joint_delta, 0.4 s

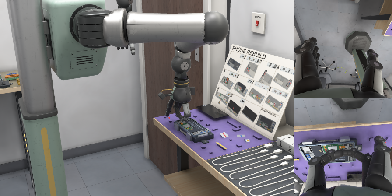R joints 90 31 -111 116 -70 -9 84, 421 -123 43, -1 1 -100, 1 100 1, 0, tips 0 -7 127, 23 84 143, 0 4 129, -23 88 141. L joints 149 67 -137 133 -83 21 -122, 379 349 255, 0 0 -100, 0 -100 0, 126, tips 0 76 145, 23 -74 147, 0 -74 147, -23 -74 147. Torso joints 708. Base. Camera -225 -1324 632, 36 87 -34, 92 -40 -4

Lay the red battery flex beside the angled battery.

R502488501494498508474500t500516487i500503498m500475478r500503498 L500500500500500499499500 B500500500
